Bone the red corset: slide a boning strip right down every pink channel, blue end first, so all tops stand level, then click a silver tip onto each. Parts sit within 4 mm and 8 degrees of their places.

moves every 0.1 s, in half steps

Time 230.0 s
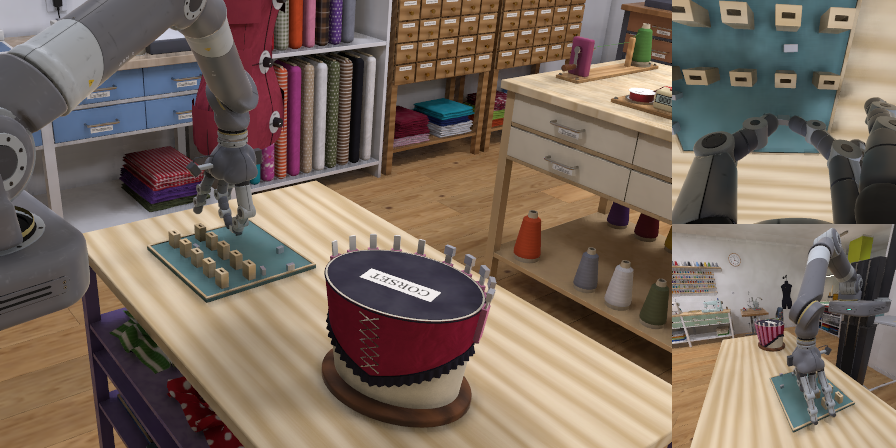C525 R454673616498600501441498581011t500481675i530602674m500516678r470599675e441542537

R503538503
R499524499r500496501
R500516500
hold
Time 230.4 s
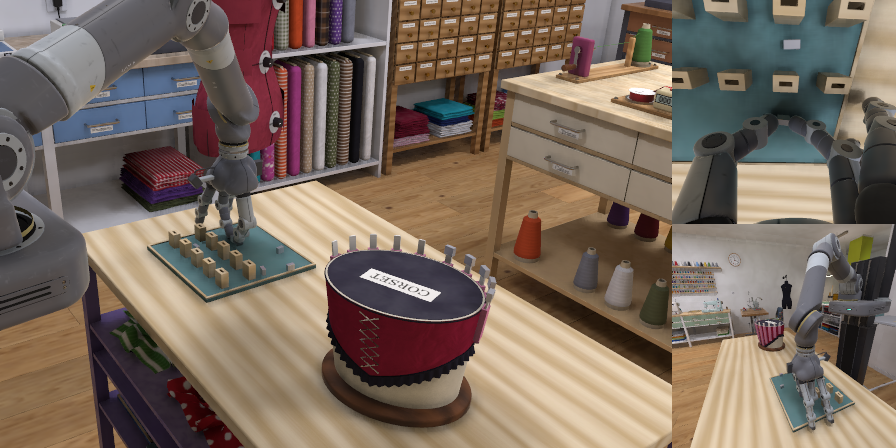C525 R454678615499600501441498581011t500481675i530601674m500516678r470594676e441547539

R500500500
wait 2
Rt500503499m500494498
Rt500501500m500499500
Rt500498500m500501500
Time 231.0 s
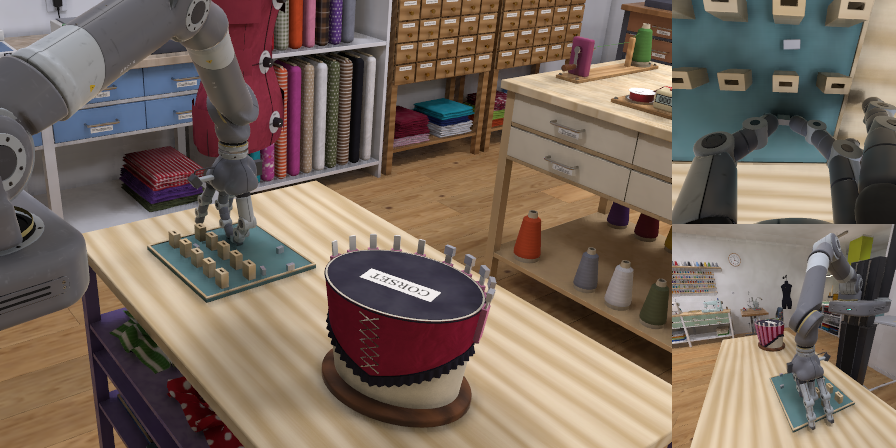C525 R454678616499600502441498581013t500481675i530601674m500517678r470594676e441546539

Rt500497500m500502500
Rt500496500m500503499
Rt500496500i500502499m500504500r500502499
Rt500496500i500503498r500504498
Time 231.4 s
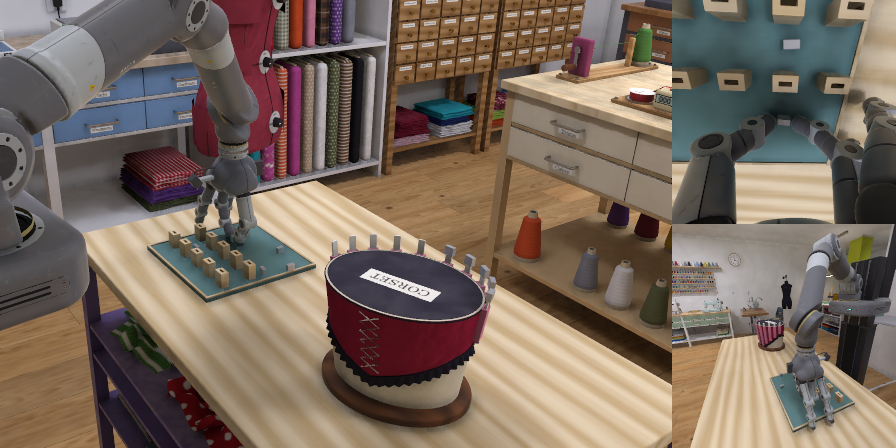C525 R453678616499600502441498581020t500477675i530601674m500520678r470595676e441546539

Rm500502500
R500492500t500497500
R500480500r500501500
R500472500500506500500t500500501i500509494r500511495
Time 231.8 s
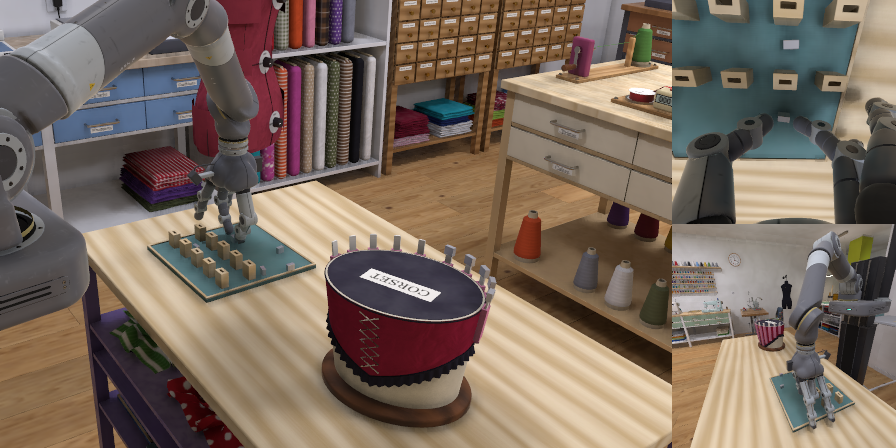C525 R454675616499600502441498581024t500474675i530604672m500522678r470598674e441545538

R500474500500516500500i500515490m500501500r500518490
R500480500500526500500i500515489r500519488
R500486500499532501500i500512491r500515489e497492497
R499488499499536501500i500508494r500510492
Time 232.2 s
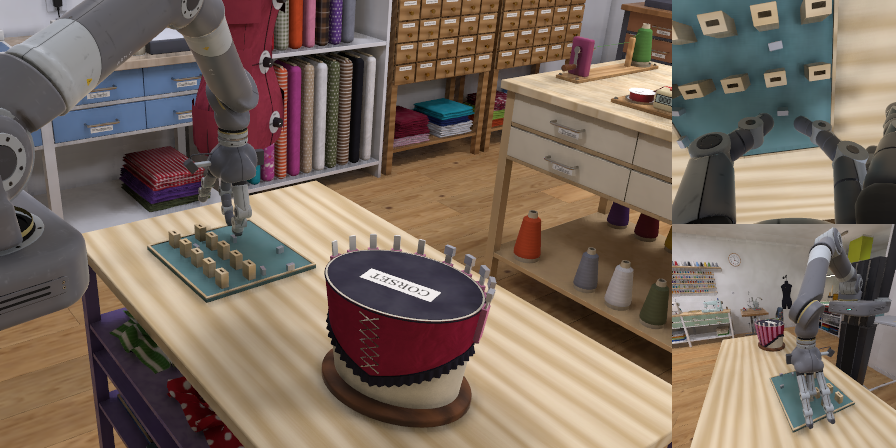C525 R453671616499600502460498591024t500475676i530622660m500522678r470620661e440542537

R501490499500536500500
R500488500500536500500r500503497
R500488500500538500500i500502498
R500488500499536499500r500501499
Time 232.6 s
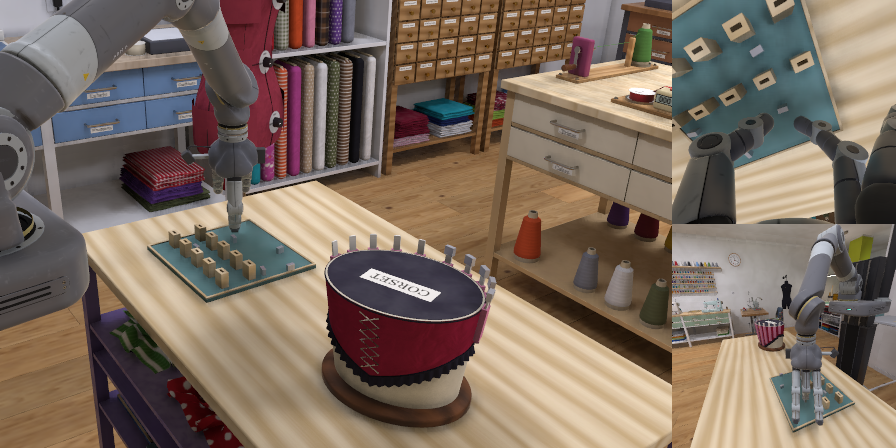C525 R454668616499600502487498599024t500475676i530622659m500522678r470624657e438539537

R499488499497536500500
R500488500500536500500i500503497
R500488500500536500500
R501490499500536500500
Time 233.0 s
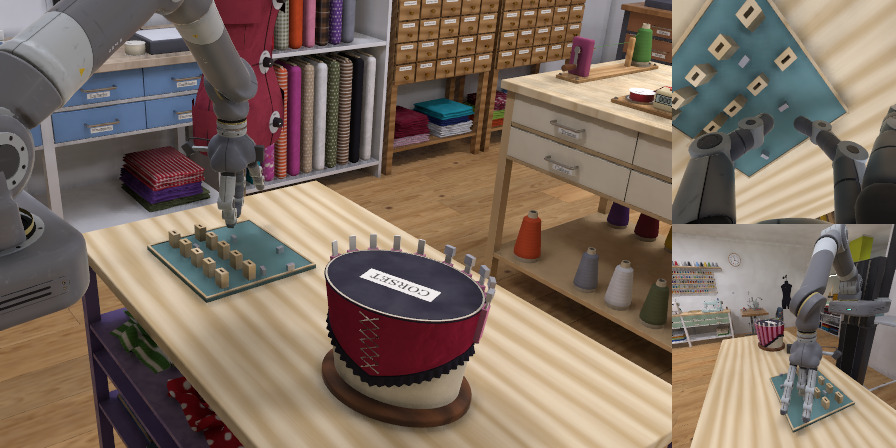C525 R453666615500600501516499599024t500475676i530622659m500522678r470624657e435537538

R500492500500536500500
R500496500500536500500
R497498500500536500500
R500500497500536500500
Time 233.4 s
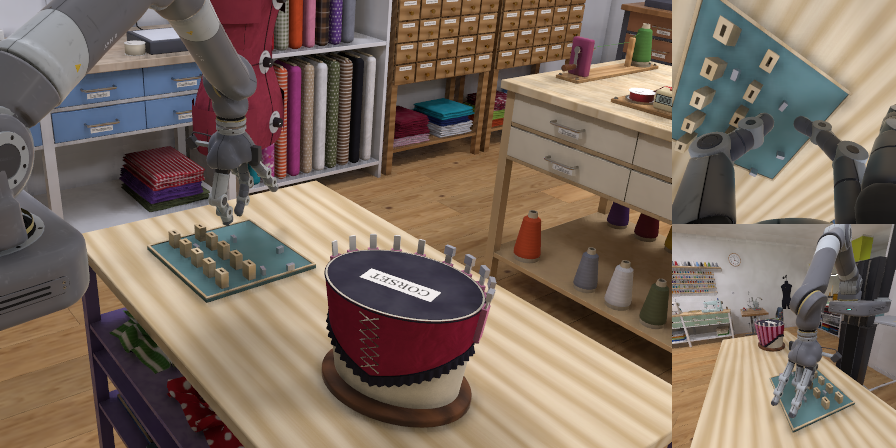C525 R453665615500600501543499590024t500475676i530622659m500522678r470624657e432536539

R500502500499536501500
R500504500499536501500
R500508500500536500500
R501510499500532500500
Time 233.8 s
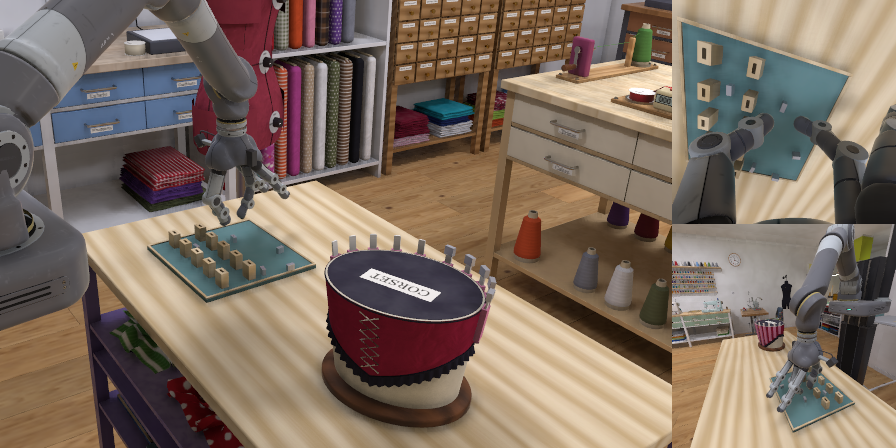C525 R453666615500600501566499575024t500475676i530622659m500522678r470624657e429537540

R500512500500524500500
R500510500500514500500
hold
hold
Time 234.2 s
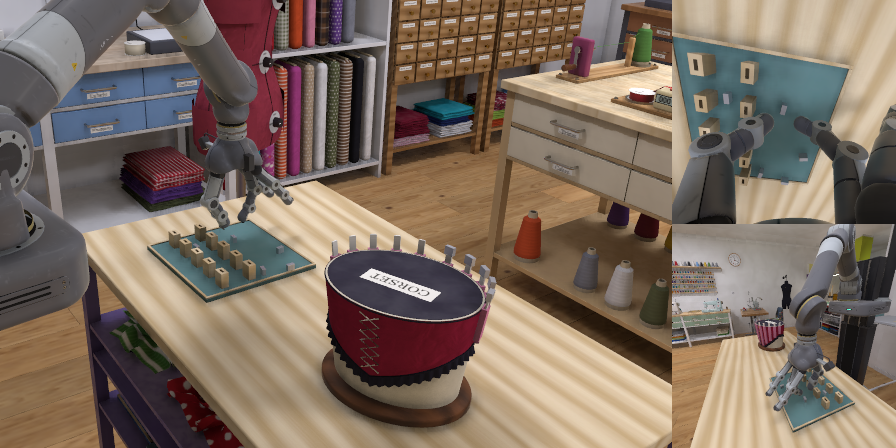C525 R453668615500600501573500569024t500475676i530622659m500522678r470624657e429538541

hold
R500508500500502500500t500502500i500502498m500498500
R500516500t500505498i500501499m500494498r500497503
R500528500t500501500i500503497m500499500r500501500
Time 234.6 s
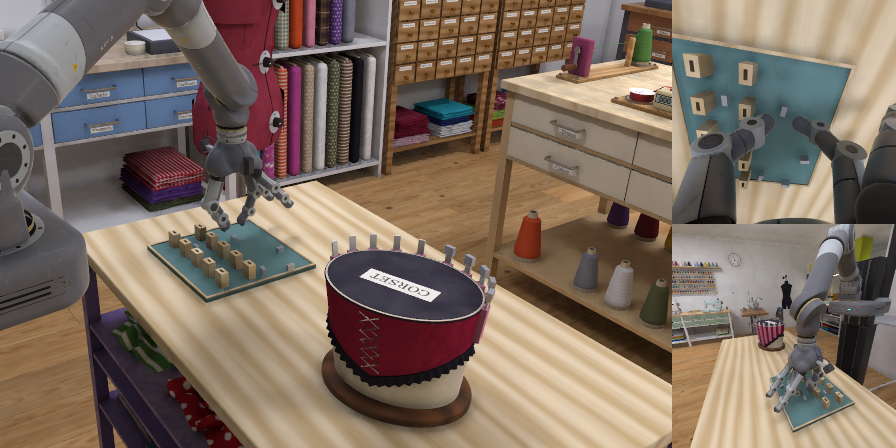C525 R453670615500600501573500568020t500477676i530621660m500520677r470624657e429539541

R501534499t500504499i500502498m500496499r500498502
R501534499t500500501i500503497m500501500r500501499
R500524500t500503499i500502498m500496499r500499501
R499518499t500501500i500504496m500500501r500503497
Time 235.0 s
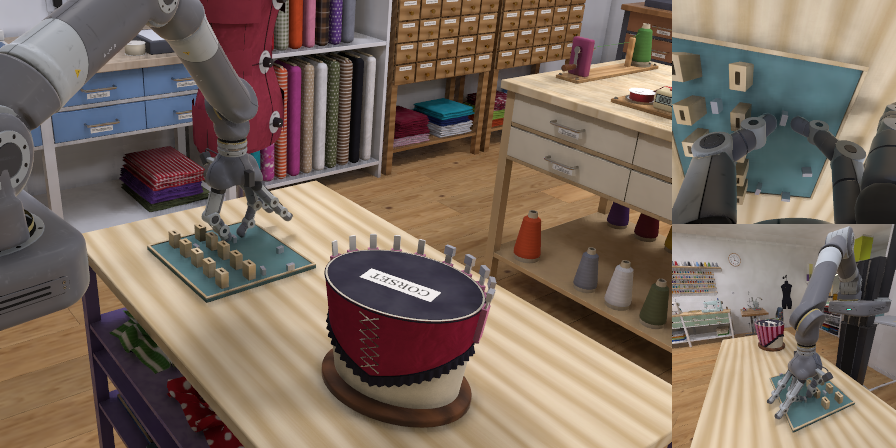C525 R453677615500600500573500568015t500479675i530620661m500518677r470622660e429544543

R500512500t500499500i500505496m500501501
R500508500t500498501r500503497
Rt500497501m500502501r500504496
hold
Rt500496501
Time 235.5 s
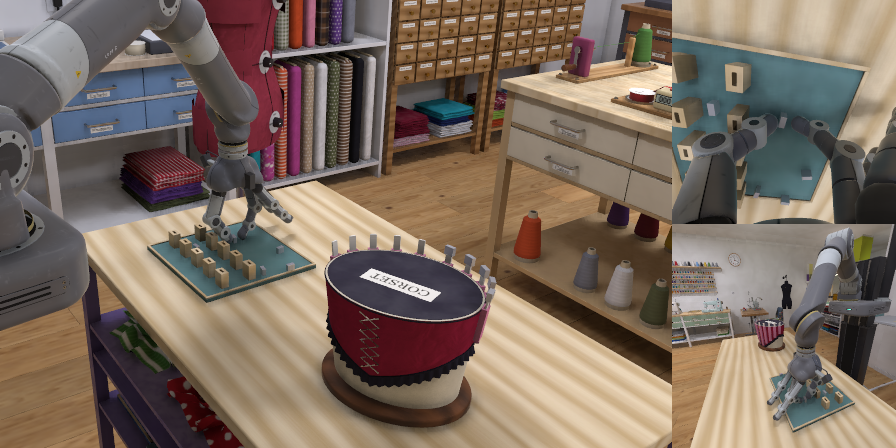C525 R454678615500600501573500568016t500480675i530625657m500519678r470622660e430545544

Rt500501501m500496500r500503497
Rt500503501
Rm500495500
Rt500504500m500495500
Rt500505500m500495500
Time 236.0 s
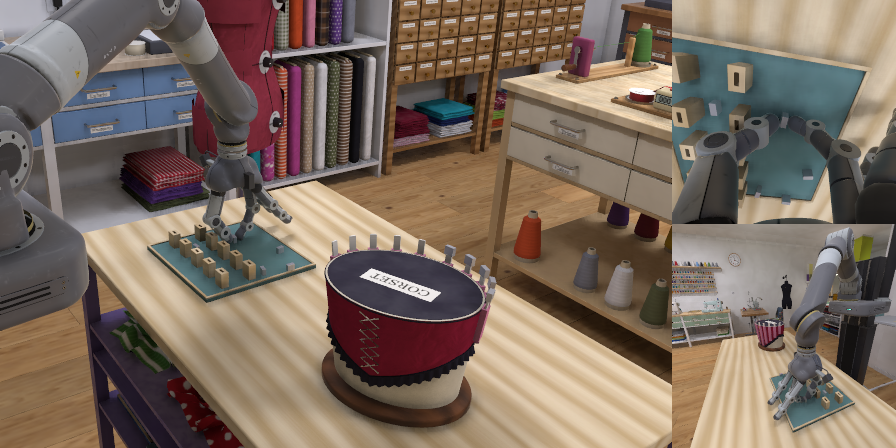C525 R453678615500600500573500568009t500482676i530625657m500514678r470621660e430545544

Rm500495500
Rt500505500m500495500
Rt500506497i500498501m500491496r500503498
Rt500512495i500495505m500482491r500499501
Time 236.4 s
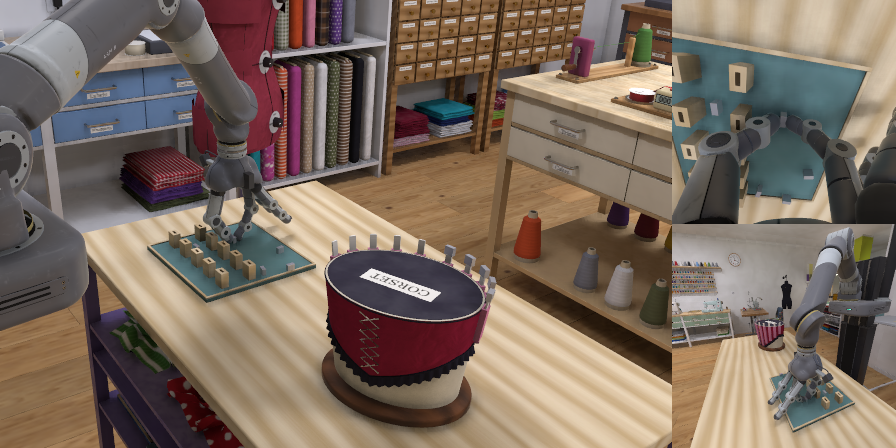C525 R453678615500600500573500568005t500483676i530624658m500511679r470621660e429545543

Rt500517491i500493506m500475486r500494504
R503502503t500517492i500492506m500477488r500492506
R503490503t500518492i500492506m500477488r500492506
R501472499t500517493i500492506r500492505
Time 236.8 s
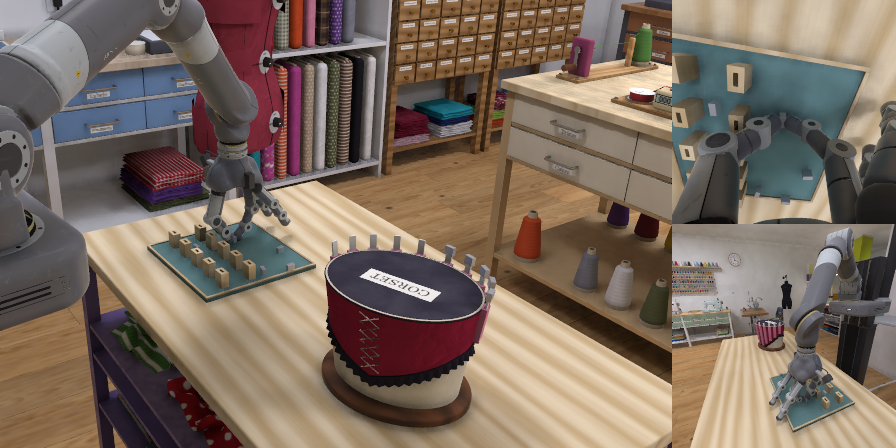C525 R454677615500600500573500568002t500485675i530615665m500510677r470614665e429544543

R503446494i500492505r500492505
R512428489500498500500i500492505m500476488r500492505
R535434464500496500500i500492505r500492505
R557446441499494501500i500492505r500492505
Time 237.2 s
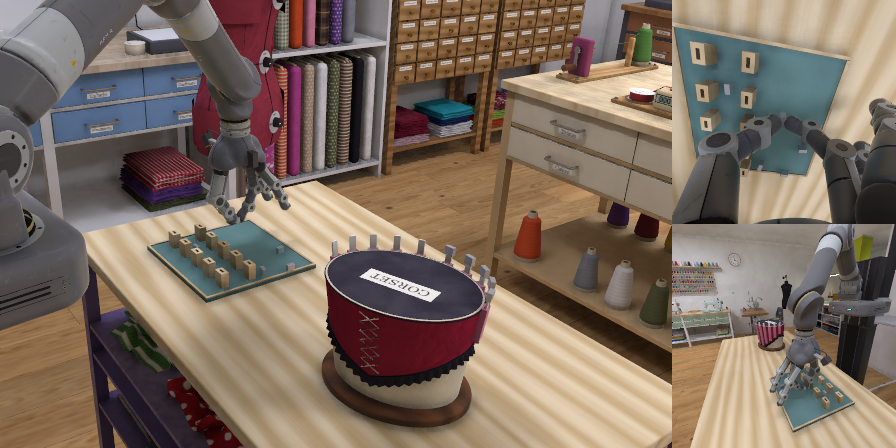C525 R457664612500600501572499569002t500485675i530605671m500510677r470604672e430534538

R570456429497492503500t500516493i500492504r500493504
R572460427497490503500
R570464426496490501500
R573466426497492500500i500497501
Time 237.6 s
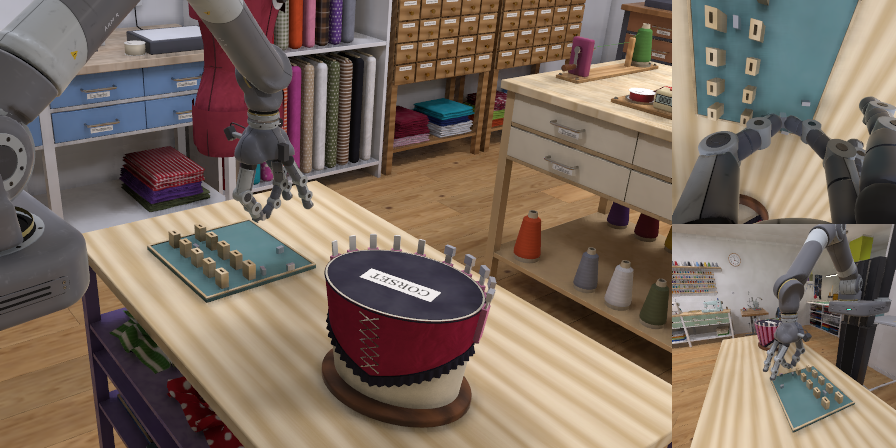C525 R472655596499600500567501574002t500485675i530597675m500510678r470598675e438524527

R573466426499492501500
R573466426497492503500
R570466426496492501500
R570466426497492500500
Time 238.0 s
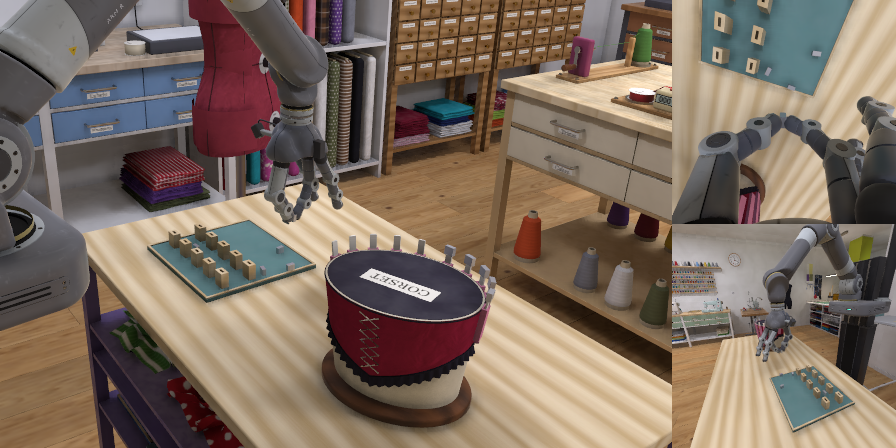C525 R486648581498600499563502578002t500485675i530595676m500510678r470598676e445517516

R572464427497492500500
R573466426497492503500
R572466427497492503500
R570466426497494500500
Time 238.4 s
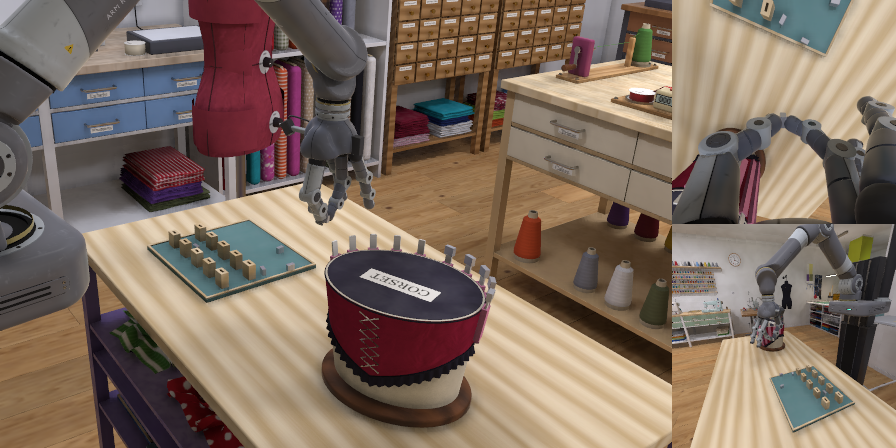C525 R504640563497600497557504582002t500485675i530595676m500510678r470598676e450513506

R570464426497494500500
R573464426497492500500
R573466429499492501500
R572468427499492501500
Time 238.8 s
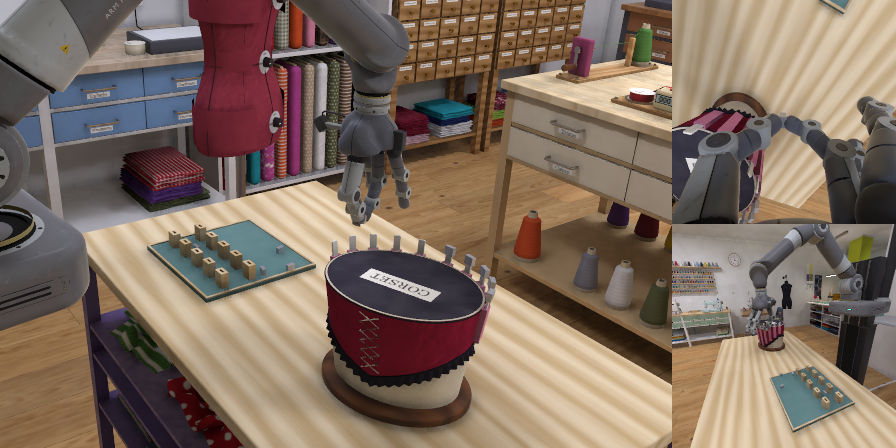C525 R520632546497600496552505585002t500485675i530595676m500510678r470598676e455511497

R570468426497492500500
R570468426497490500500
R567474432499492501500
R562484437499494501500
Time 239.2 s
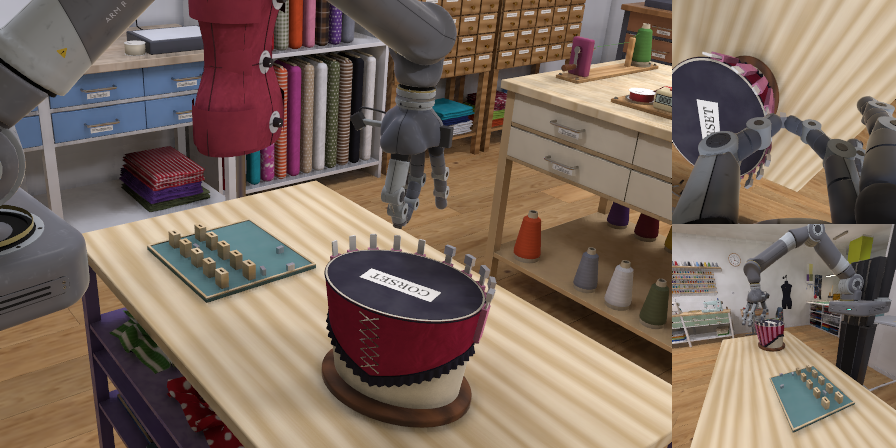C525 R535625530497600495546506589002t500485675i530595676m500510678r470598676e460512490

R543498455497496500500
R521508475497496500500
R506508492
hold
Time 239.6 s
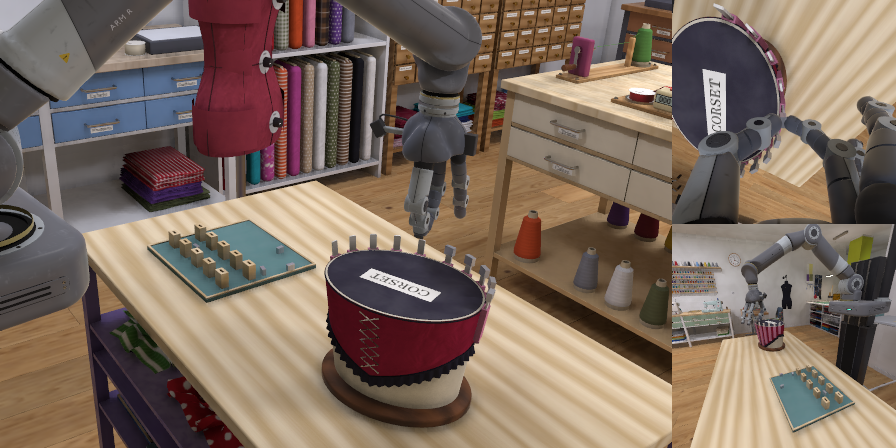C525 R541626523497600494543507590002t500485675i530595676m500510678r470598676e463514488

R500500500
hold
hold
R500504500501500499500
R501508499504500499500
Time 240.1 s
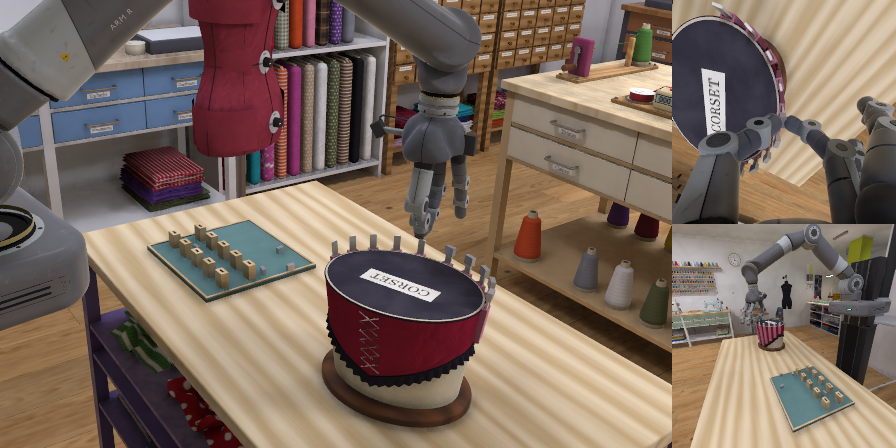C525 R541626523497600494543507590002t500485675i530595676m500510678r470598676e463514488

R500510497504500499500
R500510497
R500510500501500499500
R500510500
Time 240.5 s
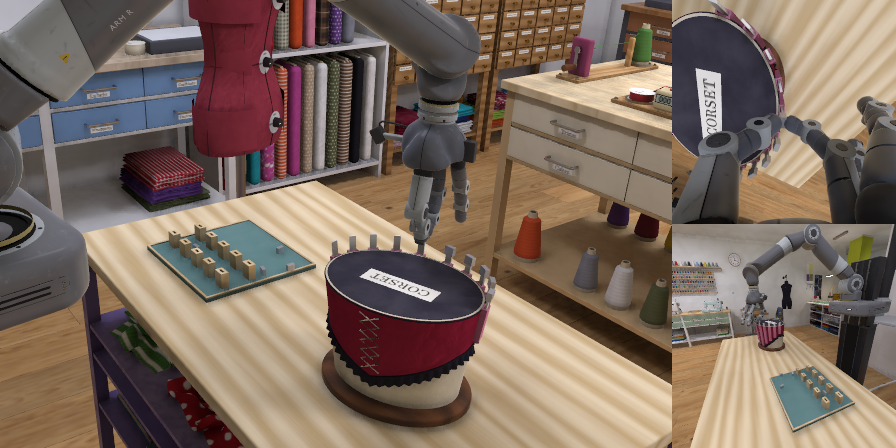C525 R541628523498600496543505590002t500485675i530595676m500510678r470598676e463514487

R499510499
R500512497
R500514497
R499516499
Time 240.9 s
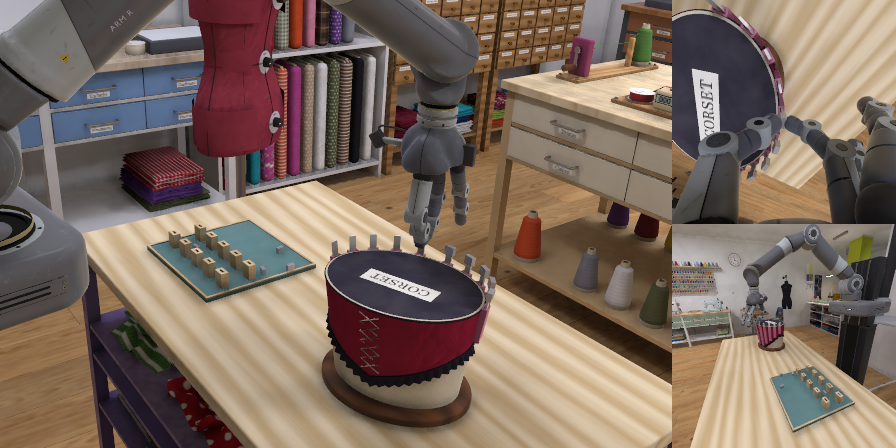C525 R541630523498600496543504590002t500485675i530595676m500510677r470598676e464515487

R499516499
R499516499
hold
R500500500
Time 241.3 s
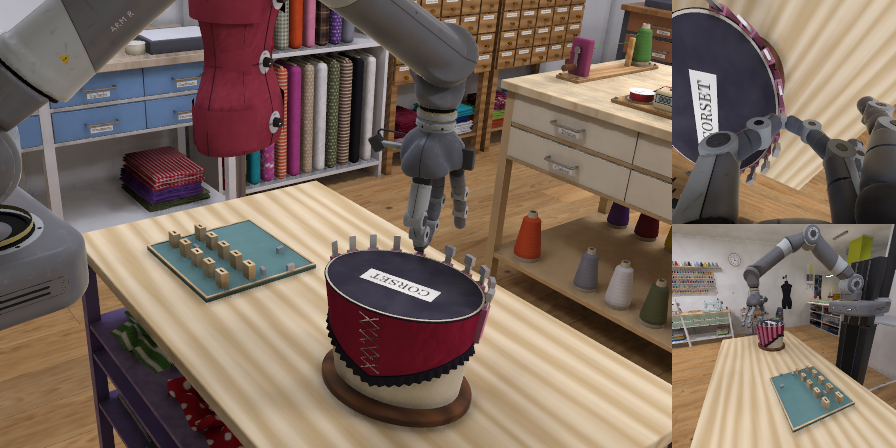C525 R541631522498600496543504590002t500485675i530595676m500510677r470598676e464515487

hold
hold
hold
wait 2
R499498499t500512495m500481491
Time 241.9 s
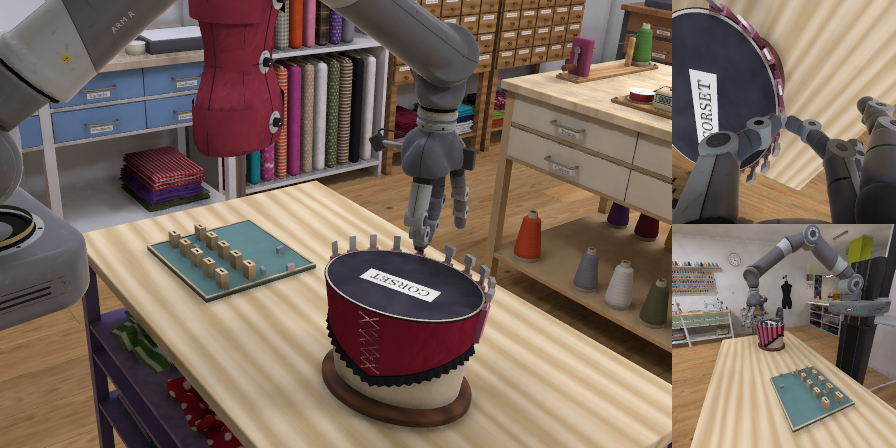C525 R541631522498600496543504590002t500485675i530595676m500511678r470598676e464515487

Rt500504498m500493497
R500498500t500499500m500501500
R500496503t500498500m500502500
R500486503t500497500m500503500
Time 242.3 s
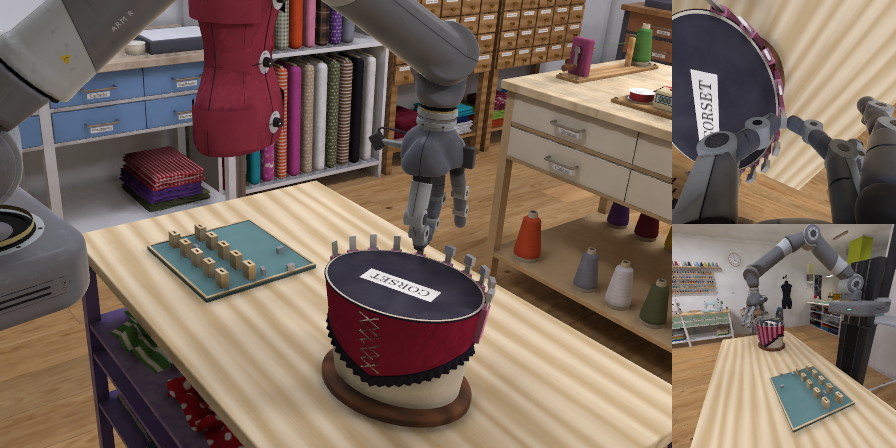C525 R541630523498600496543504590007t500483675i530595676m500513678r470598676e464515487

R498474504500498500500t500496500m500503500
R485460516500494500500t500490500i500514493m500510500r500513492
R468456530500490500500t500493501i500520489r500516490
R443468545501484499500i500522486r500516490
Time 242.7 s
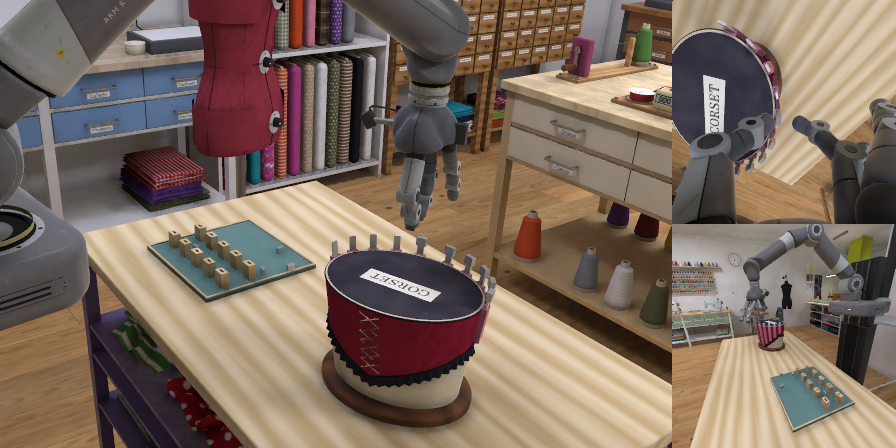C525 R536622527499600496538504592023t500476676i530610668m500522678r470610668e460511487

R423488555500478500500t500498500i500515489r500515489
R417500561500476500500i500510492r500511491
R416508562501478501500t500499500i500506495r500508493
R416516559501480501500
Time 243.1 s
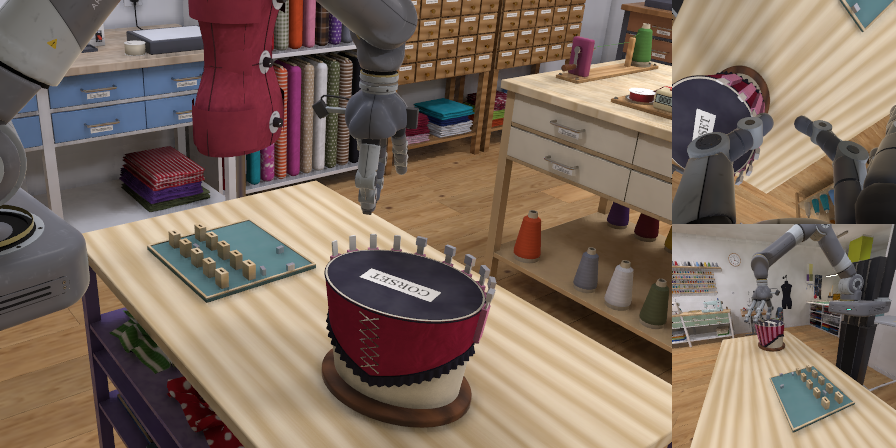C525 R518622541499600497522503598025t500475676i530623658m500523678r470623658e451505489

R419522559500480500500i500502498
R422526560500478500500
R420532558501478501500
R420536555503478500500
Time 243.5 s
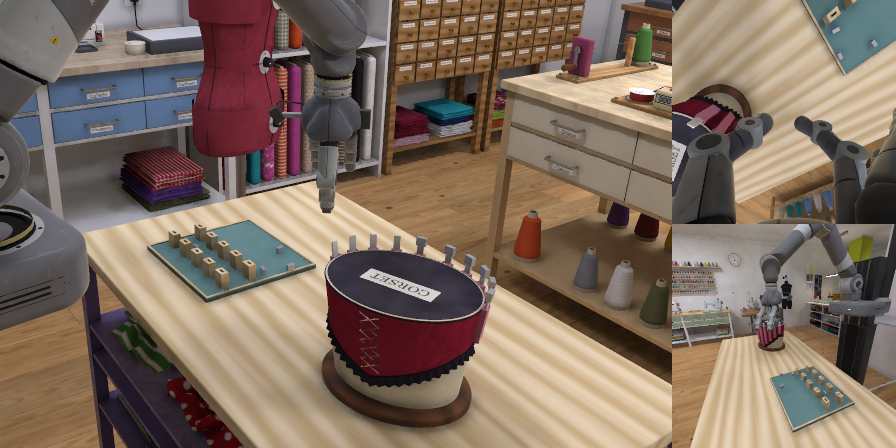C525 R500629554500600497505503600026t500474676i530624657m500523678r470624657e446504494

R422538557503478500500
R422538557501478501500
R423540555501478501500
R423540555503478500500
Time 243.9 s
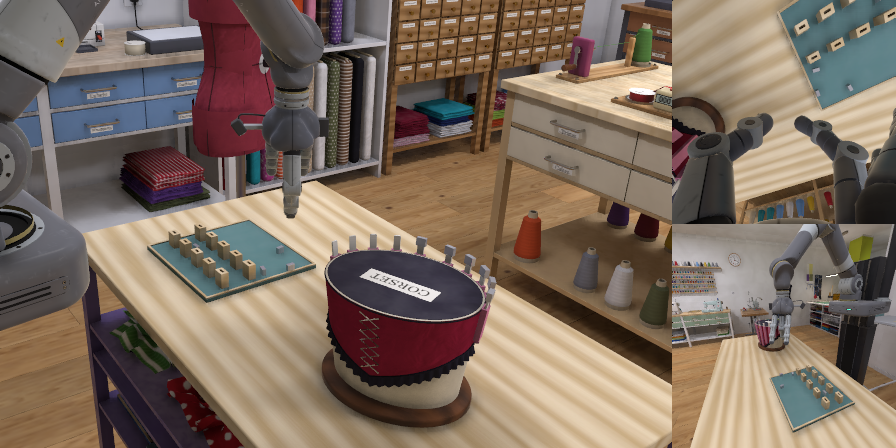C525 R483637567500600498488501599026t500474676i530625657m500523678r470624657e444506501

R423540555503480500500
R423540555501480499500
R422540557500478500500
R422540557501478501500
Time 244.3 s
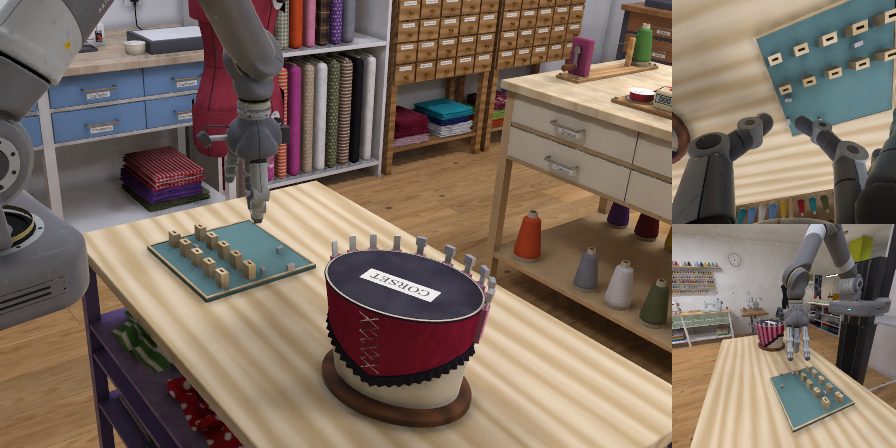C525 R466646580500600499472501596026t500474676i530625657m500523678r470624657e441510511

R423540555503478500500
R423540555503478500500
R423540555503478500500
R423542555503476500500
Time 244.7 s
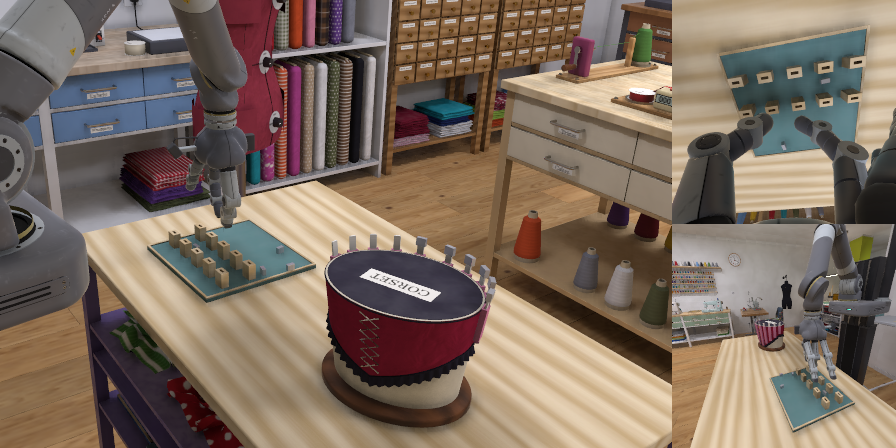C525 R450656592500600500456500590026t500474676i530625657m500523678r470624657e437517521

R426542555501474501500
R433544549501478501500
R443542542503484500500
R464534526503492500500
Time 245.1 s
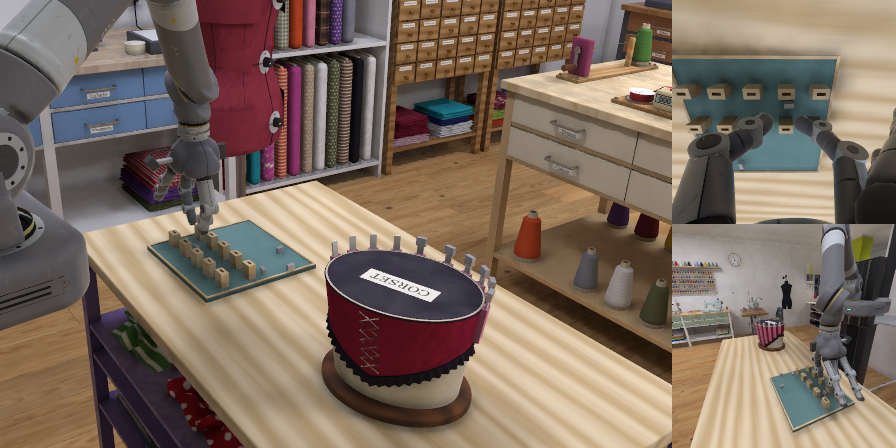C525 R436665603500600500443500582026t500474676i530625657m500523678r470624657e433525531

R483526511503496500500
R496514501
R500504500
hold
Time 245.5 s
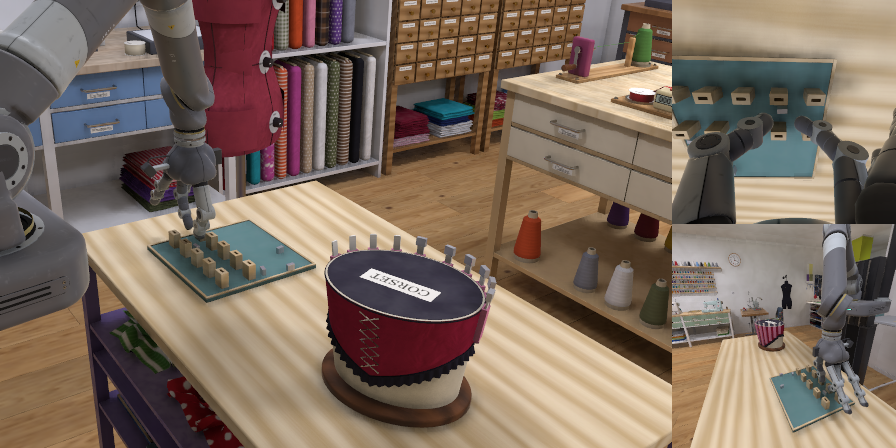C525 R435668603500600501442499582026t500474676i530625657m500523678r470624657e432528533

hold
R503506500
R506516500500498500500
R504528502
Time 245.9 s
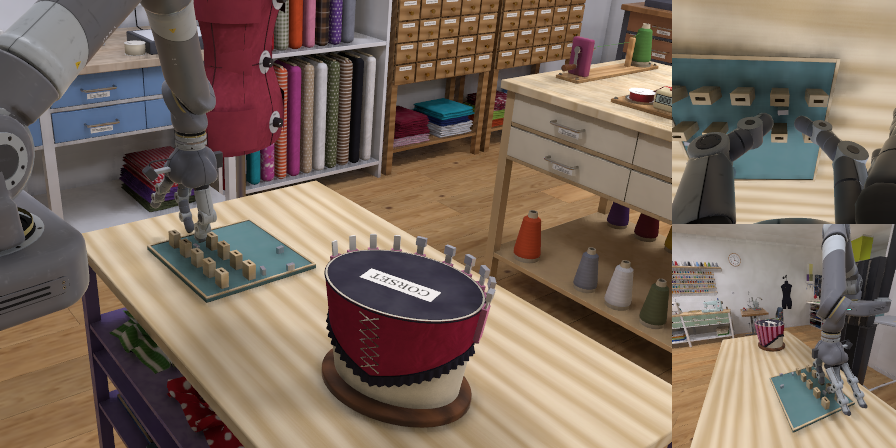C525 R435670603500600501442499581026t500474676i530625657m500523678r470624657e433529534

R501534501
R500532500
R500526500
R500518500
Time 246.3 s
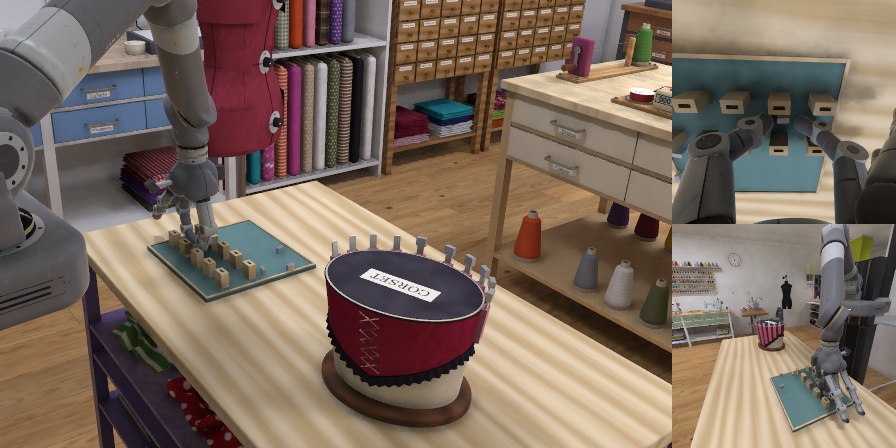C525 R435677604500600501442499581026t500474676i530625657m500523678r470624657e433534537

R500514500
R500508500
hold
hold
Rt500504500m500495500
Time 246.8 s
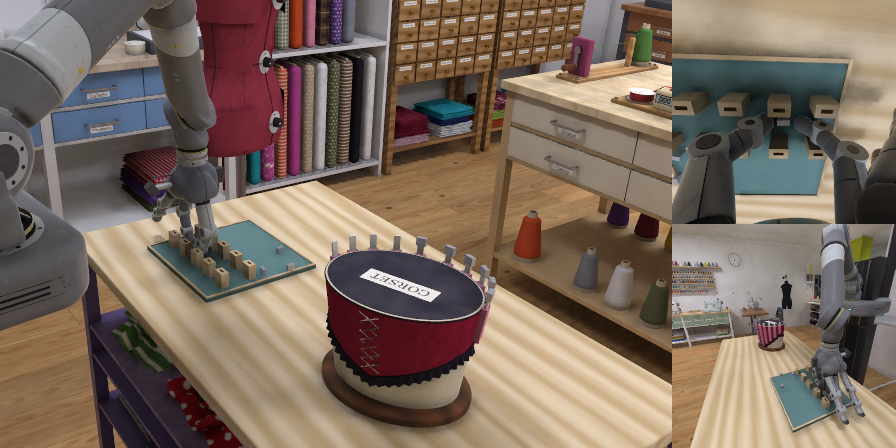C525 R435678603500600501442499581026t500475676i530625657m500523678r470624657e433535537

hold
Rt500504500m500495500
Rt500505500m500495500
Rt500505500m500495500
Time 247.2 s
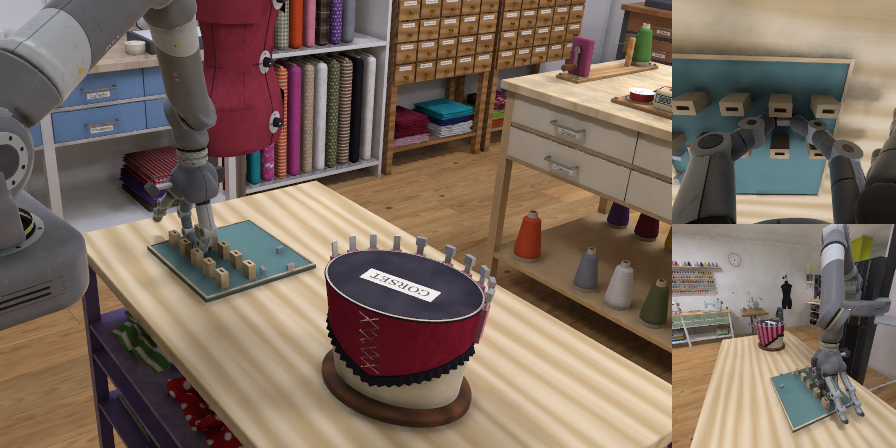C525 R436678603500600501442500581017t500476676i530625657m500517678r470624657e433535537

R499506501501500501500t500505500m500494500
Rt500506500m500494500
Rt500502499m500498499
Rt500505498i500498502m500495497r500499501
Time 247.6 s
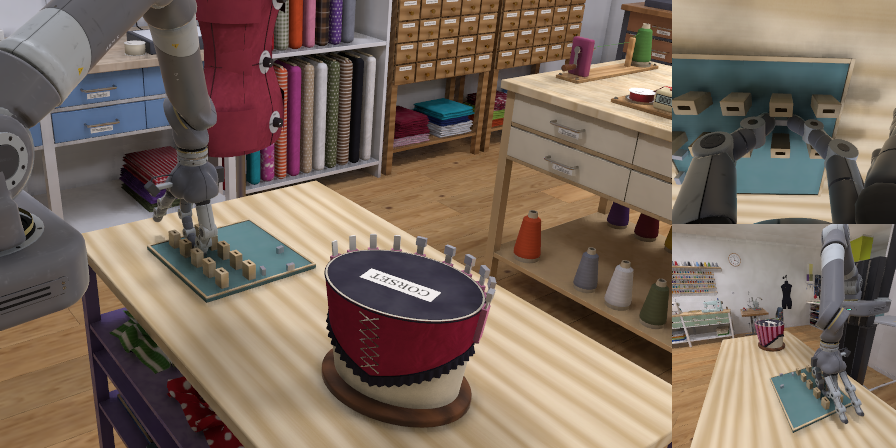C525 R436677603500600500442500581014t500477677i530625657m500514679r470624657e433535537

Rt500508497i500493506m500491495r500495504
Rt500510497i500493506m500489496r500492506
Ri500492506r500492506
R497498503i500492506r500492506
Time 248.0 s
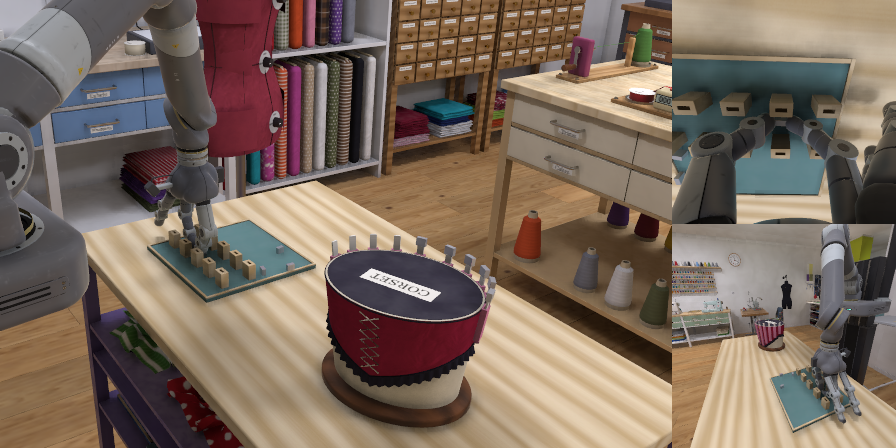C525 R436678603500600500442500581012t500477676i530616664m500512678r470616663e433535537

R497486503i500492506r500492505
R503462503i500492505r500492505
R508436503i500492505m500489495r500492505
R528440515i500492505r500494504
